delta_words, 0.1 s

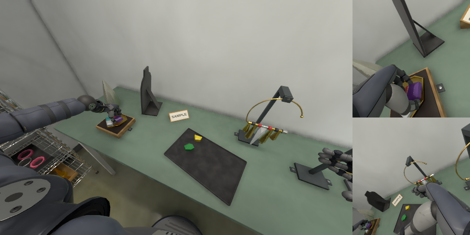R 354 263 100, -83 28 49, 54 16 82, 96, tips 15 -12 123, 21 106 124, 4 106 125, -13 107 122, -28 104 102. L -369 520 523, 0 100 -1, -19 0 -98, 23, tips 15 -20 125, 15 -74 125, 7 -44 66, -10 -41 59, -22 -41 54. Base. Camera 619, 0 70 71, 100 0 0

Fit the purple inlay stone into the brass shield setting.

R right 0t500500500 L left 10 down 4 away 7 ccw 4 close 15t500493499i500507499m500500500r500500500l500500500
